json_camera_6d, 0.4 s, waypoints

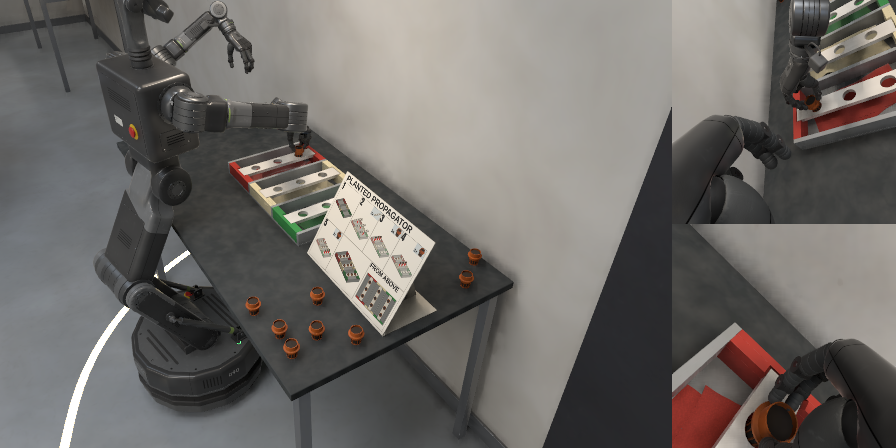R -149 -306 2245, 0 81 59, 74 -40 55, 28, tips 15 24 125, 24 66 126, 6 68 125, -10 42 58, -22 41 52. L -385 -628 2267, -1 81 58, -81 -35 47, 72, tips 15 -3 124, 24 -90 126, 6 -90 125, -10 -40 66, -21 -39 60. Base. Camera 1157, 1 -81 -59
{"right": {"position": [-0.149, -0.306, 2.245], "rotation": [-0.676, -0.435, 0.595, 0.737, -0.396, 0.548], "gripper": 0.028, "thumb": [0.015, 0.024, 0.125], "index": [0.024, 0.066, 0.126], "middle": [0.006, 0.068, 0.125], "ring": [-0.010, 0.042, 0.058], "little": [-0.022, 0.041, 0.052]}, "left": {"position": [-0.385, -0.628, 2.267], "rotation": [-0.582, 0.469, -0.664, -0.813, -0.345, 0.469], "gripper": 0.072, "thumb": [0.015, -0.003, 0.124], "index": [0.024, -0.090, 0.126], "middle": [0.006, -0.090, 0.125], "ring": [-0.010, -0.040, 0.066], "little": [-0.021, -0.039, 0.060]}, "base": [0.000, 0.000, 0.000]}

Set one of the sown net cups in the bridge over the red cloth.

{"right": {"position": [-0.150, -0.299, 2.251], "rotation": [-0.677, -0.435, 0.594, 0.736, -0.397, 0.548], "gripper": 0.013, "thumb": [0.015, 0.031, 0.123], "index": [0.023, 0.063, 0.125], "middle": [0.006, 0.066, 0.125], "ring": [-0.010, 0.042, 0.058], "little": [-0.021, 0.041, 0.052]}, "left": {"position": [-0.385, -0.628, 2.267], "rotation": [-0.582, 0.469, -0.665, -0.813, -0.346, 0.468], "gripper": 0.072, "thumb": [0.015, -0.003, 0.124], "index": [0.024, -0.091, 0.126], "middle": [0.006, -0.090, 0.125], "ring": [-0.010, -0.040, 0.066], "little": [-0.021, -0.039, 0.060]}, "base": [0.000, 0.000, 0.000]}
